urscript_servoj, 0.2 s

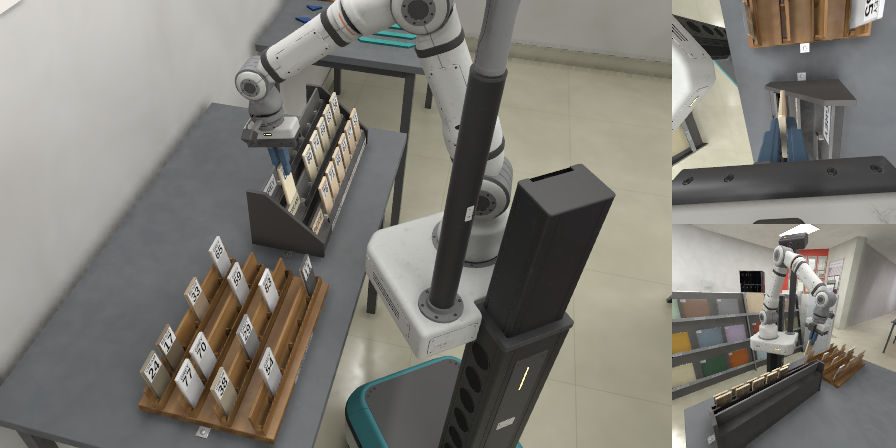R joints -52 18 111 0 63 89, 322 338 257, -13 -16 -98, 59 78 -20, 6. Torso joints 591. Base. Camera -706 648 1113, 66 -28 -69, -38 -92 1
servoj([-0.9105, 0.3198, 1.9322, 0.0012, 1.0947, 1.5512])
rq_move(241)
set_torso([0.591])
set_base([0.000, 0.000, 0.0000])

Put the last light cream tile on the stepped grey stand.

servoj([-0.7935, 0.3533, 1.9006, -0.0320, 1.0902, 1.4527])
rq_move(254)
